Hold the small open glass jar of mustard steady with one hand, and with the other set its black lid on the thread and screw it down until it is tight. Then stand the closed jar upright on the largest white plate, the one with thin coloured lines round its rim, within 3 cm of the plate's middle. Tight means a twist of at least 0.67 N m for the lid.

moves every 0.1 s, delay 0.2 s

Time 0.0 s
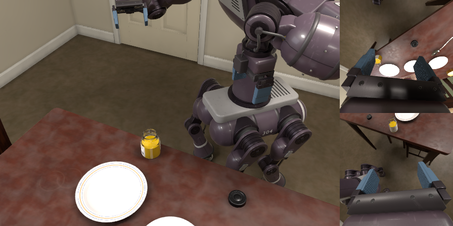C542 R467631514514562422401502485094e482657614 L553626413500600501534501406094e633602390

hold
R500501499500501501500 L499500499
R500502498501502502500 L499501498499500501500e500494500
R501504495501505504500 L497501496497499501500e503490499
R502507491502508507500 L496502495496498502500e503488500
R502511487503511510500 L495503492494498502500e502488499
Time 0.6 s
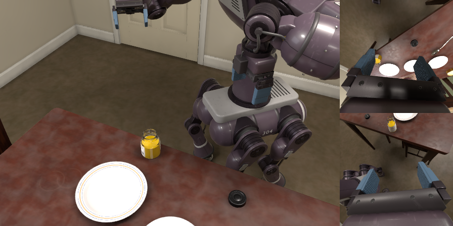C542 R467631513509563423401499488094e482657614 L553626413499600499535499406094e633600390

R502513484503513511500 L493504489493498503500e501488500
R502513480503514512500 L492504488492497504500e501485500
R503516476503514512500 L493506486491497504500e502490500
R502518469502513513500e505511470 L492507484491497505500e501494501
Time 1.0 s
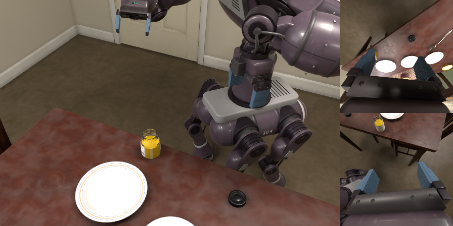C542 R468637507485566426401484506094e483660608 L550628409495599489538492408094e634595390

R505522462502512512500e507515463 L494508483491496505500e501498501
R504524460501509509500 L493510482492496504500
R502518462500506507500 L493510483493497504500
R504516466499503505500e490493480 L497510485494497504500
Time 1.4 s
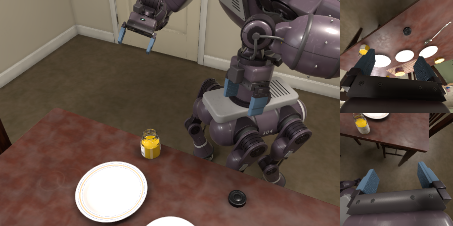C542 R468646492463564433408468521094e485665594 L546631401490597476544482412094e634593390

R503514469e468472492 L498510486495497503500
R500515474498499501500e458461497 L497510487497497502500
R501513476e458455495 L498509488498497502500
R503512477498498499500e455444489 L499510489498497502500
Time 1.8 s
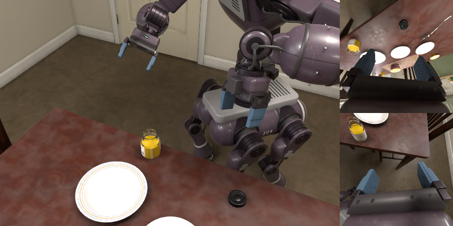C542 R469652478457560433410464524094e475656588 L545635395487594469549478415094e635594391

R502514470497496498500e460443481 L499513486498497503500
R502521461495492496500e479467475 L500518482498496503500
R504522455493489495500e499496475 L501521479500495502500
R506520457492486493500 L502523480501495501500
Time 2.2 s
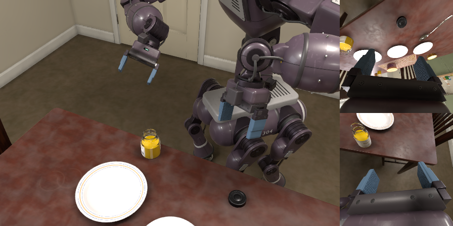C542 R470658465463557427408466521094e461637581 L545641389485593465554478419094e636596392

R507518463492485492500 L503524482503495501500e503514503
R506515468492484492500 L504525484504495501500e504518504
R506513473492484492500 L504526485506496500500
R506512477492484492500 L504527487507496498500
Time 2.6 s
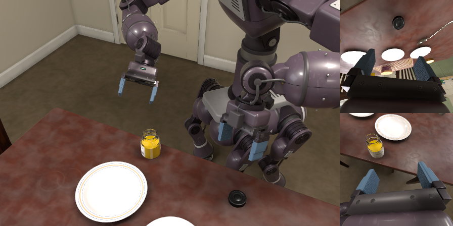C542 R473666448484551415403477504094e463639572 L546651381487594468560482422094e637601393

R506510480492484491500 L504527489508496498500
R507509481492484491500 L505527491508496498500
R506508483492485491500 L505526493509496497500
R505508485492485492500 L504525494509496497500
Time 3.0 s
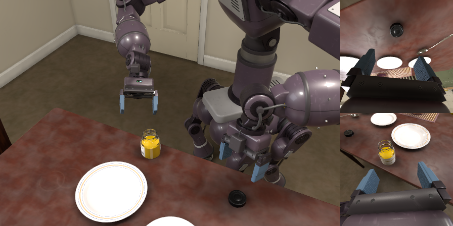C542 R476671439511541409402488483094e460630564 L548663376491597478564489424094e636604393

R504508487493485492500 L503522496509496497500
R506508487493485492500 L503521497509496497500
R507507488494485492500 L502518499508497497500
R508508490494486493500 L501515500507498497500
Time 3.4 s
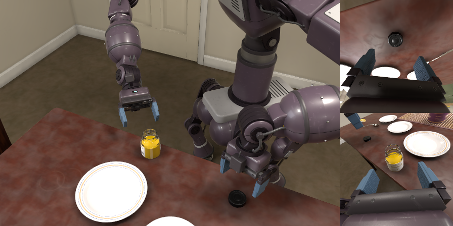C542 R479674433534528410407496463094e459613546 L549673375496600491568496427094e633608391

R506505493495489495500 L501510500505499498500
R506504496497492496500 L501507500503499499500
R503501498498496498500 L500504501
hold
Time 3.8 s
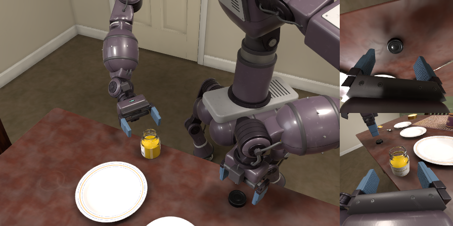C542 R481677429551518416415500448094e465614535 L549678375500600499570500428094e631610391

R500501500 L500500500
hold
hold
R500502499 L500502500501500500476
R500507493 L499509501
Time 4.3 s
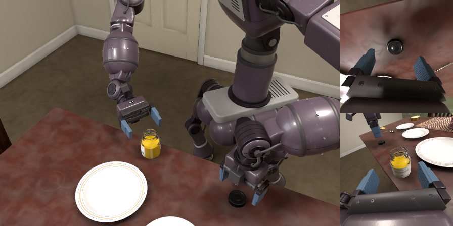C542 R482677429552517416415500447094e466614535 L549679375500600499570500428094e631610391

R501513484 L498517501500500500500
R507513475 L499525500
R513509471500500500486 L499527499
R513504477 L500521500
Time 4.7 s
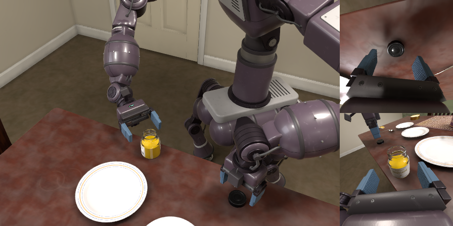C542 R482681423552517416415500447094e472619528 L549685375500600500570500428070e630614391

R508502487 L500513500
R503500494 L500506500
L500503500
R501500498
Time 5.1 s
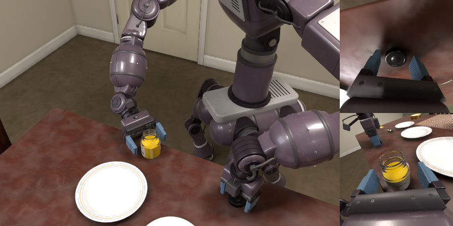C542 R486682417552517416415500447080e479622522 L548692375500600500570500428070e629618392

hold
hold
R500500500500500500460 L500500500500500500460
R500500500500500500460 L500500500500500500460
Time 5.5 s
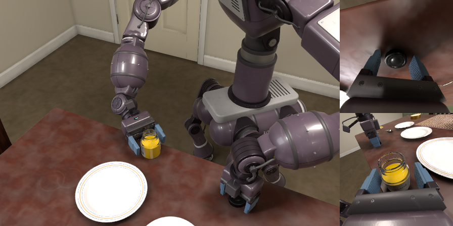C542 R486682416552517416415500447080e480623522 L548692375500600500570500428070e629618392

R500500500500500500460 L500500500500500500460
hold
R500500500500500500460
R500500500500500500490
R500500500500500500490
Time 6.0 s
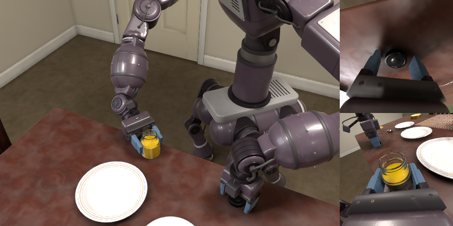C542 R486682416552517416415500447060e480623522 L548692375500600500570500428070e629618392

R500500500500500500490
L500500500500500500460
L500500500500500500490
L500500500500500500490
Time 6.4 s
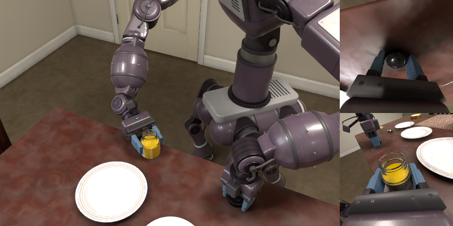C542 R486682416552517416415500447060e480623522 L548692375500600500570500428050e629618392

L500500500500500500490
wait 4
L500492500500498500500
L500482500500495500500
L499468501500492500500
L498459502500489500500
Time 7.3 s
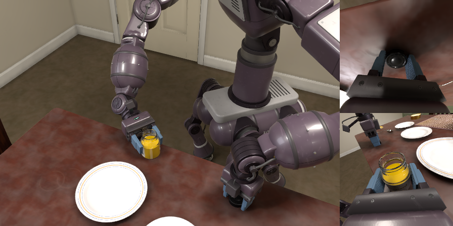C542 R486682416552517416415500447060e480623522 L548690375500600500571500430050e629616391

L492453505500487500500
L485453509500486500500
L475459514500486500500
L467469519501486500500
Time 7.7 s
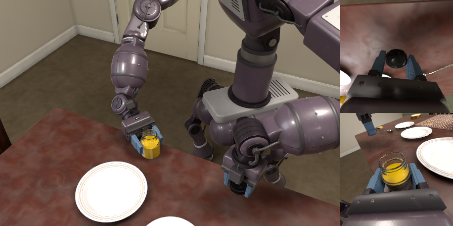C542 R486682416552517416415500447060e480623522 L546672377499600499582500443050e629609390

L460481523501486500500
L457490524500486500500e458497484
L457496524500486500500e456500486
L458499523500487501500e457511491
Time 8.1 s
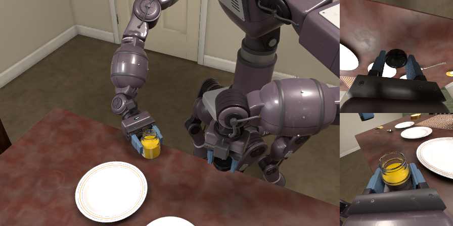C542 R486682416552517416415500447060e479622522 L532661385500600500592500461050e615607384

L457501523500487501500e456523495
L456502525500486501500e453524497
L454502526500486501500e451525500
L454501525500486501500
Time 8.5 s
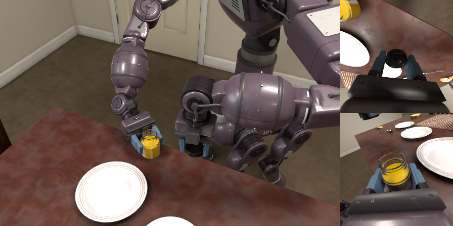C542 R487682416552517416415500447060e480623522 L513660396500600500598500479050e596614381

L456501525500487501500
L458501523500487501500
L466500519500490500500
L476500513500493500500
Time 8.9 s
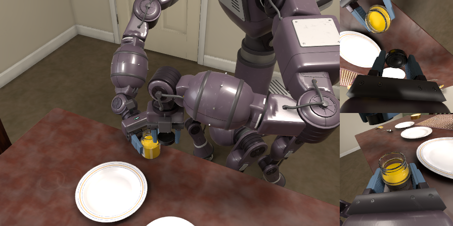C542 R486682416552517416415500447060e480623522 L494661407500600500600500499050e575625384

L488500507
hold
L500500500
hold
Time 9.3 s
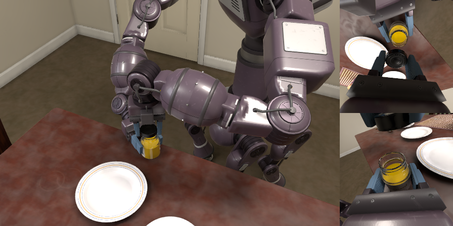C542 R486682416552517416415500447060e480623522 L486661412500600500600500508050e568628387

L500500500
hold
L500500501
L499505507
L499511515
L499516517
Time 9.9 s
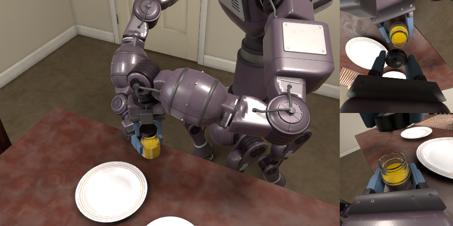C542 R486682416552517416415500447060e480623522 L486662413500600500600500508050e567628387

L500518514
L500516509
L500512503
L500508500
